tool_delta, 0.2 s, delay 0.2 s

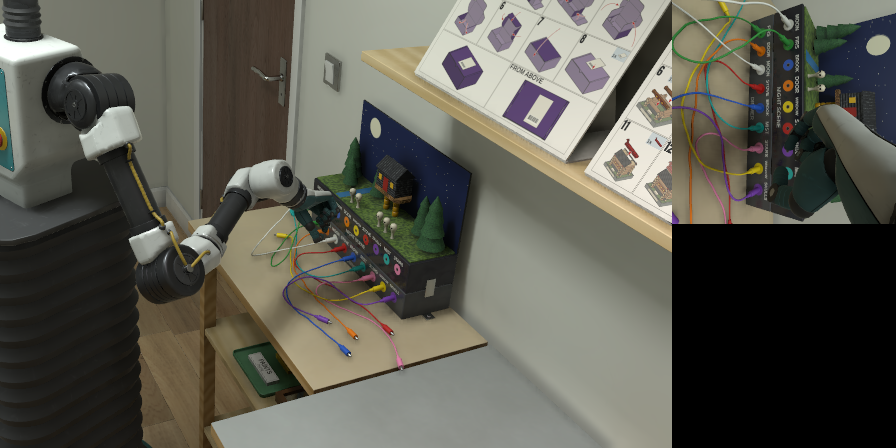R 51 906 1627, 55 82 -14, 24 0 97, 11, tips 17 29 107, 17 66 108, 7 44 74, -10 40 66, -21 39 60. Base. Camera 1067, 4 47 88, 100 -8 0

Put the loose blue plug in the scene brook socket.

R473418532534498548501t500500500i500500500m500500500r500500500l500500500 B500500500
